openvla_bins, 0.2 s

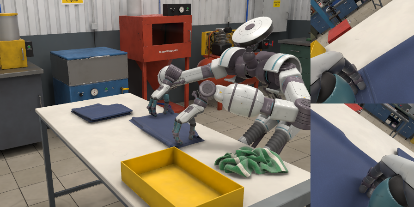R 27 53 2030, 2 96 28, -84 17 -51, 50, tips 22 23 153, 30 94 155, 6 93 154. L 141 164 1635, 1 96 29, 85 -16 50, 49, tips 22 -23 153, 30 -93 155, 6 -93 155. Base. Camera 658, -1 -96 -29

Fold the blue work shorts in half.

130 131 130 128 128 128 115 128 126 128 128 130 128 128 130 128 129 130 129 128 128 128 114 128 130 129 128 125 128 128 126 128 128 128 128
